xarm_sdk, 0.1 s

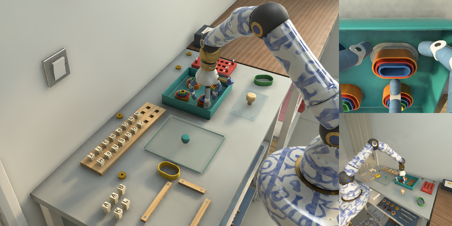R 532 -214 34, 1 1 -100, 50 86 1, 69, tips 0 -43 147, 37 21 147, -37 21 147. Base. Camera 131 811 864, 37 -68 -64, -87 -49 2
arm.set_servo_cartesian([531.9, -213.9, 34.2, 179.5, 0.1, 149.7])
arm.set_gripper_position(414)
arm.move_thumb(0.0, -42.6, 146.8)
arm.move_index(37.0, 21.3, 146.9)
arm.move_middle(-36.9, 21.1, 146.7)
base.move(0.0, 0.0, 0.0)

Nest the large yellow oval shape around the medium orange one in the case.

arm.set_servo_cartesian([530.9, -206.4, 58.5, 179.5, 0.2, 149.2])
arm.set_gripper_position(418)
arm.move_index(37.3, 21.4, 146.9)
arm.move_middle(-37.9, 21.5, 146.7)
base.move(0.0, 0.1, 0.0)
